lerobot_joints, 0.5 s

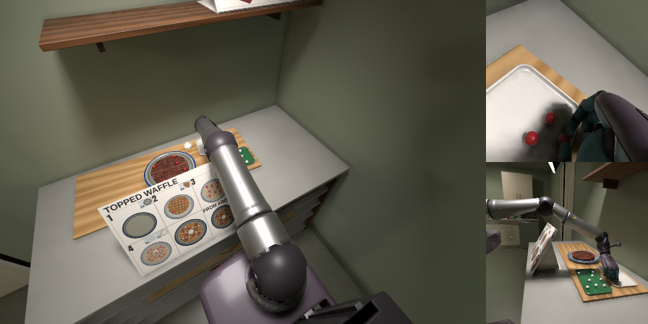R joints 5 84 -4 32 -36 67 103, 731 -188 19, 0 0 -100, -5 -100 0, 4, tips 17 32 106, 18 58 107, 6 43 73, -10 40 65, -21 39 59. Torso joints 746. Base. Camera 11 115 808, 56 -32 -76, -49 -87 0
{"j1.pos": 5.3, "j2.pos": 83.6, "j3.pos": -4.0, "j4.pos": 32.2, "j5.pos": -36.3, "j6.pos": 66.6, "j7.pos": 102.8, "grip.pos": 4, "thumb_x.pos": 17.1, "thumb_y.pos": 32.4, "thumb_z.pos": 105.8, "index_x.pos": 18.4, "index_y.pos": 58.5, "index_z.pos": 107.4, "middle_x.pos": 5.9, "middle_y.pos": 43.4, "middle_z.pos": 73.3, "ring_x.pos": -9.6, "ring_y.pos": 39.9, "ring_z.pos": 65.3, "little_x.pos": -21.4, "little_y.pos": 38.9, "little_z.pos": 58.9, "t1.pos": 745.8, "forward.pos": 0.0, "left.pos": 0.0, "turn_left.pos": 0.0}

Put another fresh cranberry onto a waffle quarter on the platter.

{"j1.pos": 4.4, "j2.pos": 77.3, "j3.pos": -2.4, "j4.pos": 39.2, "j5.pos": -38.2, "j6.pos": 66.1, "j7.pos": 103.2, "grip.pos": 0, "thumb_x.pos": 18.2, "thumb_y.pos": 35.0, "thumb_z.pos": 105.3, "index_x.pos": 18.8, "index_y.pos": 53.9, "index_z.pos": 106.1, "middle_x.pos": 6.6, "middle_y.pos": 43.5, "middle_z.pos": 68.1, "ring_x.pos": -9.5, "ring_y.pos": 39.9, "ring_z.pos": 61.1, "little_x.pos": -20.7, "little_y.pos": 39.9, "little_z.pos": 54.5, "t1.pos": 745.9, "forward.pos": 0.0, "left.pos": 0.2, "turn_left.pos": 0.0}
